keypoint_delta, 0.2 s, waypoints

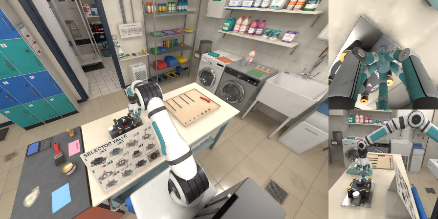R -243 738 685, 1 100 0, 35 0 -94, 21, tips 0 -19 145, 18 -6 145, 11 14 145, -11 14 145, -17 -6 145. Base. Head -33 44. Camera 856, 0 70 71, 100 0 0

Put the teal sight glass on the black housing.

R500500500505500487495500515t500517490i477509484m484480483r514480484l524507484 B500500500
